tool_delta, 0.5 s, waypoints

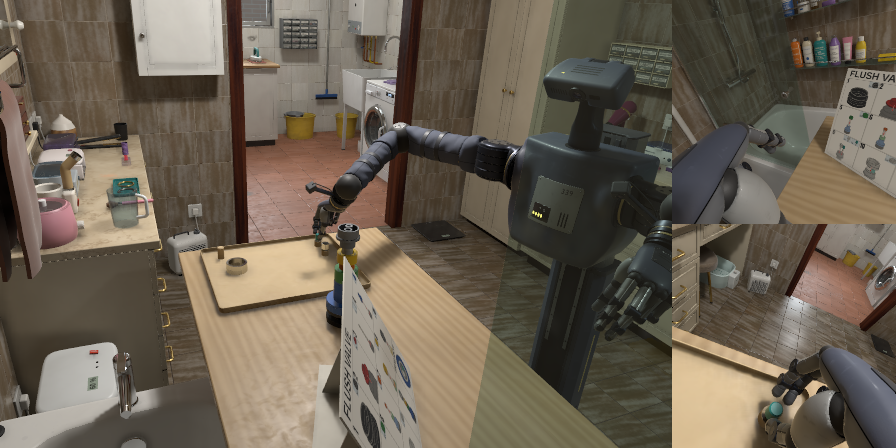R -25 680 1475, -21 98 -5, -22 0 97, 21, tips 15 29 124, 24 65 126, 6 65 126, -10 40 66, -21 39 59. L 427 436 678, -48 88 -3, 37 23 90, 96, tips 15 13 123, 24 -105 124, 6 -106 125, -10 -40 66, -21 -39 59. Base. Camera 727, 2 40 92, 100 -4 0

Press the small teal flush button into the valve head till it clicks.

R501499503501501499479t500509500i500490500m500489500r500499500l500500500 L500500500t500500500i500500500m501499500r500500499l500500500 B500500501
